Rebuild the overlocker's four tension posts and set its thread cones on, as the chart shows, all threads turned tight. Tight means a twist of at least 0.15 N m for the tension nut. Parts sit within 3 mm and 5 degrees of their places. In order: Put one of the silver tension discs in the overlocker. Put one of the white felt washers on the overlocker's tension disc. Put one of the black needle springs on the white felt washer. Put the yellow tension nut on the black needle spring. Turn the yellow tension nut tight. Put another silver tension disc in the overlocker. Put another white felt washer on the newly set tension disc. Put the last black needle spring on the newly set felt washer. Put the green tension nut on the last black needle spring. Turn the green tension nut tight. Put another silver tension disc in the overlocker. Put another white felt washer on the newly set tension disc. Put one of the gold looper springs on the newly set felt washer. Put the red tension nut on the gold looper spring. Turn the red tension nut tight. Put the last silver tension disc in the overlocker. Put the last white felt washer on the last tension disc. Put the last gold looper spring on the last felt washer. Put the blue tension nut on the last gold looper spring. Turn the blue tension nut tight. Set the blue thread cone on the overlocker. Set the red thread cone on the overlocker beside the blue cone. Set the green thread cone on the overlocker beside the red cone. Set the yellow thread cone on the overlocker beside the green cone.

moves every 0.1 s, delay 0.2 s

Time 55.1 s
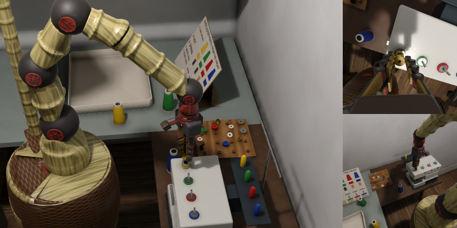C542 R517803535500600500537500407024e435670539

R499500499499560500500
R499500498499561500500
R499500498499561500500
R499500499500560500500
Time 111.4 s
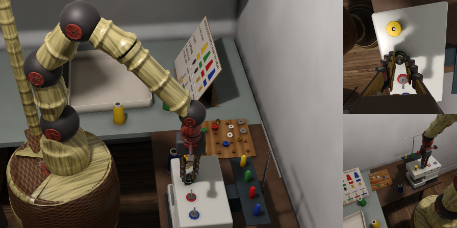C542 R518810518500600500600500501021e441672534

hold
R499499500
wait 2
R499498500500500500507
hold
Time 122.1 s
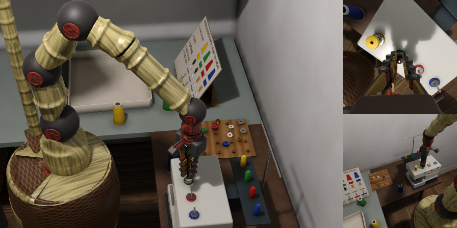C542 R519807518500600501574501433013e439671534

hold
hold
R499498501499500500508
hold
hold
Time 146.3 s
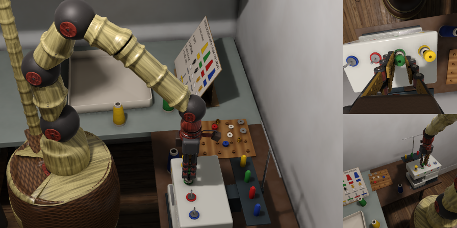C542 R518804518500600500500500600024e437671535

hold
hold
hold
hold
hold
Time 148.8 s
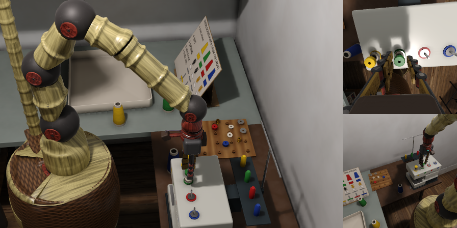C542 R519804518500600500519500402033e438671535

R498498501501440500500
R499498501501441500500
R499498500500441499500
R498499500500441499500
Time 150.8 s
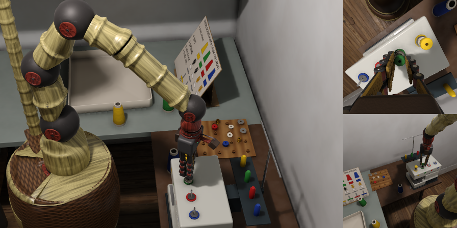C542 R518804518500600500542500591025e437671535

R499499500499545500500
R499499500499557500500
R499499500500559500500
R499499500500560500500
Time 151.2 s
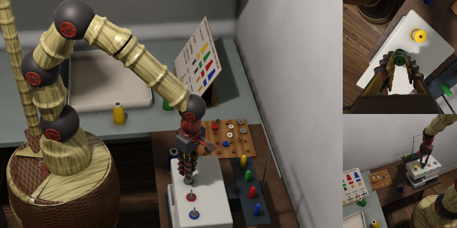C542 R518804518500600500575500566024e437671535

R499499500500560501500
R499499500499559501500
R499499500499559501500
R499499500499560500500
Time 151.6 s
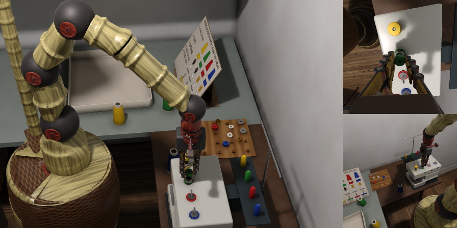C542 R518804518500600500599500489024e437671535

R499499500500560500500
R499499500500560500500
R499499500500560500500
R499499500500559500500
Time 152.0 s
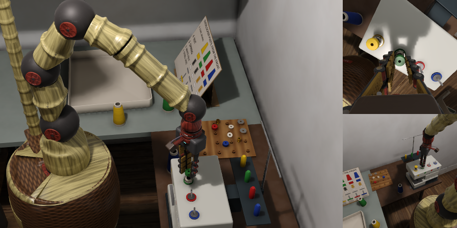C542 R518804518500600500559500419024e438671535

R499499500500559500500
R499499500500560500500
R499499500499560501500
R499499500499559501500
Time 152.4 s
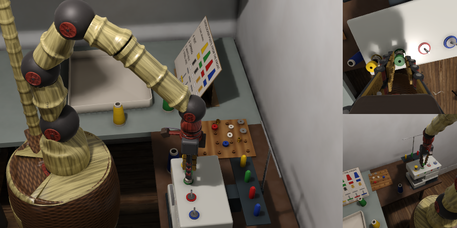C542 R518804518500600500490500400024e438671535

R499499500499559500500
R499499500500560499500
R499499500500560500500
R499499500500560500500
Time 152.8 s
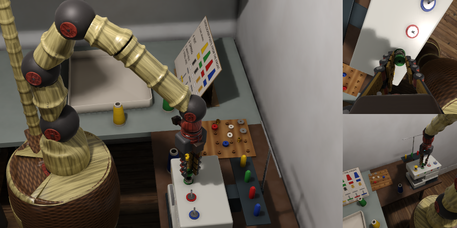C542 R518804518500600500414500449024e438671535

R499499500499560500500
R499499500499559500500
R499499500499559500500
R499499500500560500500
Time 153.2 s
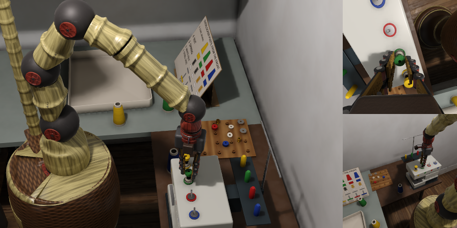C542 R518804518500600500405500530024e438671535

R499499500500560500500
R499499500500560501500
R499499500499555501500
R499499500499536500500
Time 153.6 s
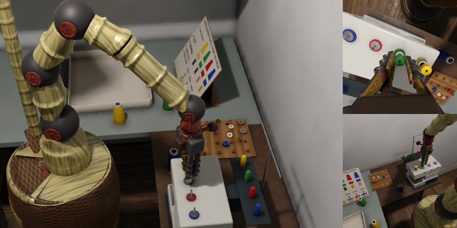C542 R518804518500600500458500591024e437671535

R499499500500515500500
R499498500500503500500
hold
hold
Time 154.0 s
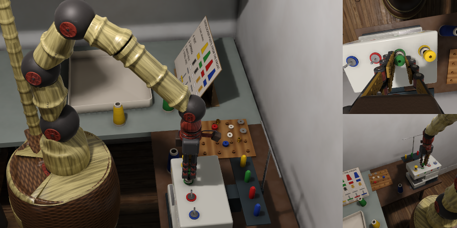C542 R518804518500600500500500600024e438671535

hold
R498498500500500500508
hold
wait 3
R499499500
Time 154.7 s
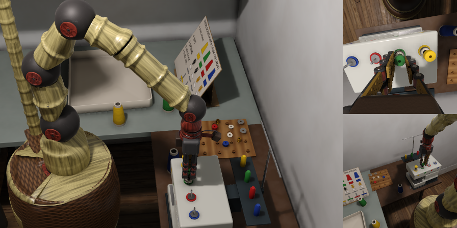C542 R518804518500600500500500600024e438671535

hold
hold
R499498500500487499500
R498498500500465499500
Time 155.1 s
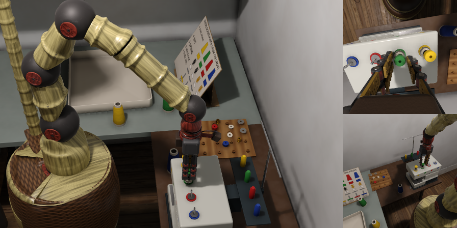C542 R518804518500600500500500600033e438671535

R498498500500448499500
R498499500501442500500
R499499500501441500500
R499499500501440500500
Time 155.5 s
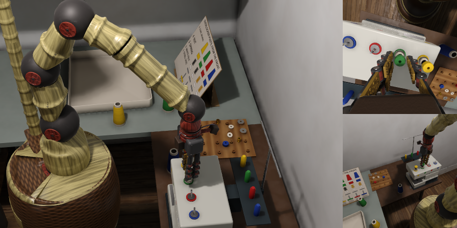C542 R518804518500600500451500587033e437671535

R499498500500440499500
R499498500500440499500
R499498500500441499500
R499499500501441500500
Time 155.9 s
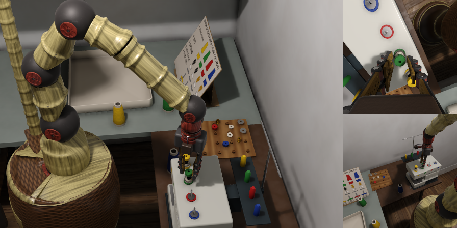C542 R518804518500600500402500522033e438671535

R499499500501441500500
R499498500500440500500
R499498500500440499500
R499498501501440499500
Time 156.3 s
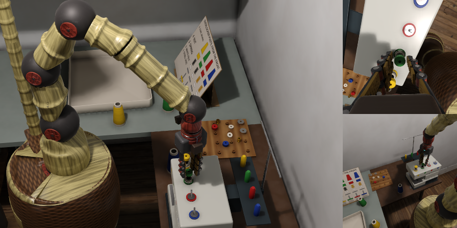C542 R518804517500600500418500443033e438671535

R499499501501441500500
R499499500500441500500
R499499500500440499500
R499498501501440499500
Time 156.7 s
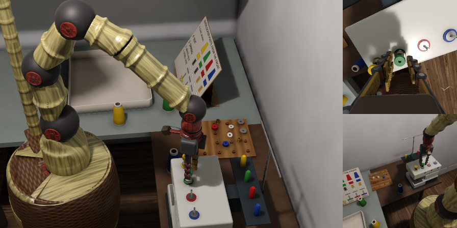C542 R518804518500600500487500401033e438671535

R498498501501441499500
R498498501500441499500
R498499500500440499500
R499498501500440500500
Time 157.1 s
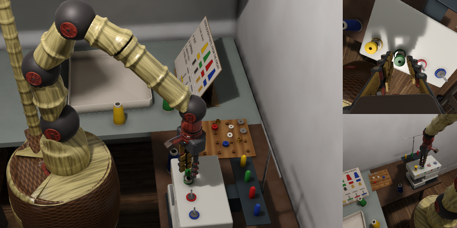C542 R518804518500600501565500424033e438671535

R499498500500441500500
R499498501500441499500
R498499500501441499500
R497499500501440499500
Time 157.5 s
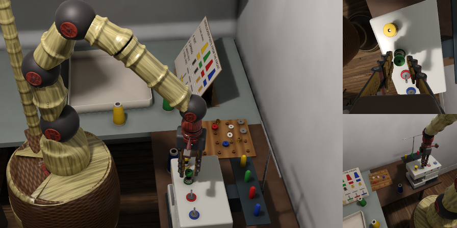C542 R519804518500600500600500497033e438671535

R498499500500440500500
R498498501500440499500
R499498501500453499500
R498498500500476500500
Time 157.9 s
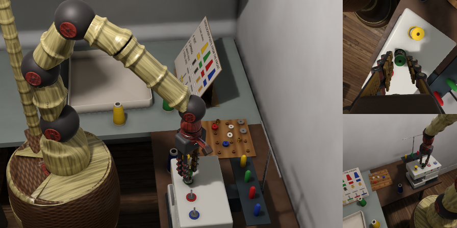C542 R518804518500600500569500572033e438671535

R499499500500493500500
hold
R499499500500500500489
R498498500
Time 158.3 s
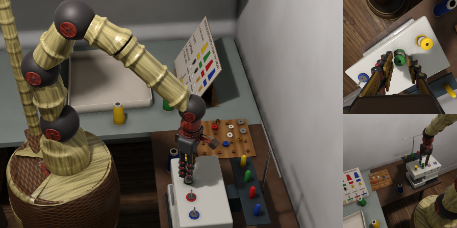C542 R518804518500600500542500591033e437671535

hold
hold
hold
hold
hold
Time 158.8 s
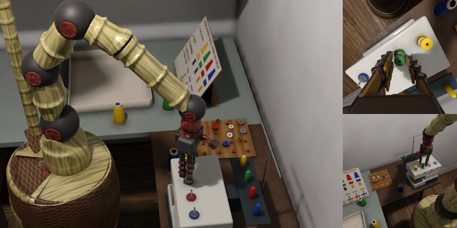C542 R518804518500600500542500591030e437671535

hold
R499498500500513500500
R499498500500535500500
R499499500500552500500
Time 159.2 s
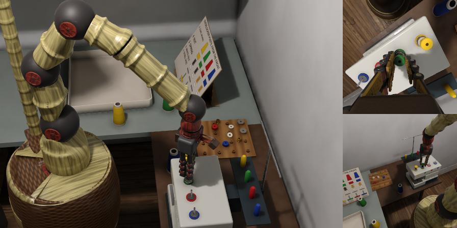C542 R518804518500600500542500591024e437671535

R499498500500558500500
R499498500499559500500
R499498500499560501500
R499498500500560501500
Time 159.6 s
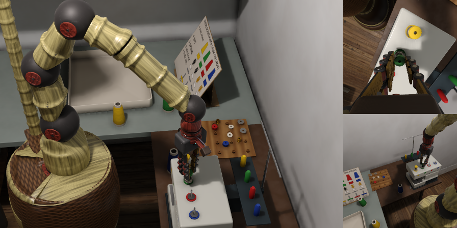C542 R518804518500600500587500550024e437671535

R499498500500560500500
R499498500499559500500
R499498500499559501500
R499498500500560501500
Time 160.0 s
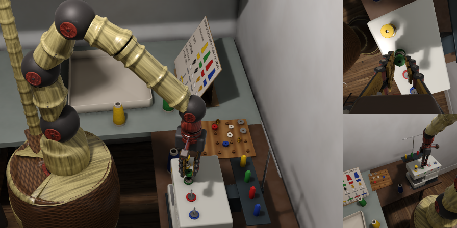C542 R518804518500600501598500479024e437671535

R499498500500560500500
R499498500500560500500
R499499500500559500500
R499499500500559500500
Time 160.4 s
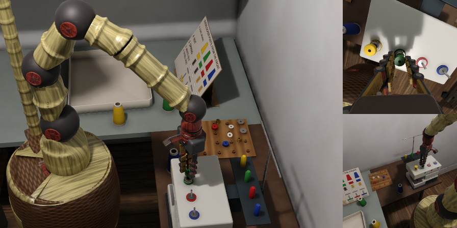C542 R518804518500600500541500409024e438671535

R499498500500560500500
R499498500500560500500
R499498500500560500500
R499498500499559501500
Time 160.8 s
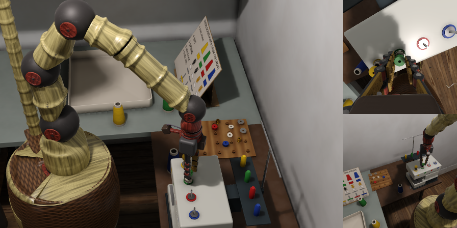C542 R518804518500600500460500408024e438671535

R499499500499559501500
R499499500499559500500
R499499500499560500500
R499499500500560500500
